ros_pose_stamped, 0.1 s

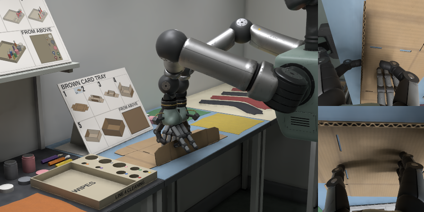R 570 -32 18, 1 0 -100, 9 100 0, 126, tips 0 -76 145, 23 74 147, 0 74 147, -23 74 146. L 532 105 45, -1 1 -100, 99 -15 -2, 37, tips 0 28 129, 23 -101 130, 0 -27 131, -23 -101 130. Base. Camera -356 1613 646, 51 -82 -25, -85 -52 -1
right_pose: {position: {x: 0.5702, y: -0.0319, z: 0.0183}, orientation: {x: 0.043, y: 0.999, z: 0.001, w: 0.004}}
right_gripper: {position: 0.1261}
right_thumb: {thumb_x: 0.0000, thumb_y: -0.0757, thumb_z: 0.1449}
right_index: {index_x: 0.0230, index_y: 0.0741, index_z: 0.1466}
right_middle: {middle_x: 0.0000, middle_y: 0.0739, middle_z: 0.1469}
right_ring: {ring_x: -0.0230, ring_y: 0.0736, ring_z: 0.1463}
left_pose: {position: {x: 0.5316, y: 0.1047, z: 0.0453}, orientation: {x: -0.758, y: -0.652, z: 0.003, w: 0.008}}
left_gripper: {position: 0.0371}
left_thumb: {thumb_x: 0.0000, thumb_y: 0.0278, thumb_z: 0.1290}
left_index: {index_x: 0.0230, index_y: -0.1013, index_z: 0.1304}
left_middle: {middle_x: 0.0000, middle_y: -0.0271, middle_z: 0.1305}
left_ring: {ring_x: -0.0230, ring_y: -0.1014, ring_z: 0.1304}
base: {forward: 0.0000, left: 0.0000, turn_left: 0.000}

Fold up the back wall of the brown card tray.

right_pose: {position: {x: 0.5689, y: -0.0322, z: 0.0160}, orientation: {x: 0.041, y: 0.999, z: -0.001, w: 0.002}}
right_thumb: {thumb_x: 0.0000, thumb_y: -0.0748, thumb_z: 0.1451}
right_index: {index_x: 0.0230, index_y: 0.0731, index_z: 0.1470}
right_middle: {middle_x: 0.0000, middle_y: 0.0735, middle_z: 0.1465}
right_ring: {ring_x: -0.0230, ring_y: 0.0734, ring_z: 0.1463}
left_pose: {position: {x: 0.5412, y: 0.1026, z: 0.0409}, orientation: {x: -0.758, y: -0.652, z: 0.002, w: 0.007}}
left_gripper: {position: 0.0221}
left_thumb: {thumb_x: 0.0000, thumb_y: 0.0277, thumb_z: 0.1291}
left_index: {index_x: 0.0230, index_y: -0.1032, index_z: 0.1291}
left_middle: {middle_x: 0.0000, middle_y: -0.0227, middle_z: 0.1298}
left_ring: {ring_x: -0.0230, ring_y: -0.1032, ring_z: 0.1291}
base: {forward: 0.0001, left: -0.0001, turn_left: 0.000}
